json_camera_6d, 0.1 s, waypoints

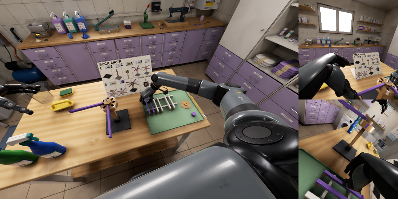R -17 22 775, 0 63 78, -96 21 -18, 16, tips 16 30 124, 25 63 125, 6 63 125, -13 40 67. L -480 -1 432, 63 21 75, 27 84 -47, 96, tips 17 13 122, 29 -106 123, 6 -107 125, -18 -107 121. Base. Head -20 52. Camera 716, 0 -62 -78
{"right": {"position": [-0.017, 0.022, 0.775], "rotation": [0.278, 0.746, -0.605, -0.961, 0.213, -0.179], "gripper": 0.016, "thumb": [0.016, 0.030, 0.124], "index": [0.025, 0.063, 0.125], "middle": [0.006, 0.063, 0.125], "ring": [-0.013, 0.040, 0.067]}, "left": {"position": [-0.480, -0.001, 0.432], "rotation": [0.728, -0.500, -0.469, 0.275, 0.840, -0.468], "gripper": 0.096, "thumb": [0.017, 0.013, 0.122], "index": [0.029, -0.106, 0.123], "middle": [0.006, -0.107, 0.125], "ring": [-0.018, -0.107, 0.121]}, "base": [0.000, 0.000, 0.000], "head": [-0.350, 0.900]}

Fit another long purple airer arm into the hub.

{"right": {"position": [-0.015, 0.029, 0.791], "rotation": [0.276, 0.750, -0.601, -0.961, 0.215, -0.173], "gripper": 0.016, "thumb": [0.016, 0.030, 0.124], "index": [0.025, 0.063, 0.125], "middle": [0.006, 0.063, 0.125], "ring": [-0.013, 0.041, 0.066]}, "left": {"position": [-0.481, -0.001, 0.431], "rotation": [0.727, -0.505, -0.465, 0.280, 0.837, -0.470], "gripper": 0.096, "thumb": [0.017, 0.013, 0.122], "index": [0.029, -0.106, 0.124], "middle": [0.006, -0.107, 0.125], "ring": [-0.018, -0.107, 0.121]}, "base": [0.000, 0.000, 0.000], "head": [-0.342, 0.893]}
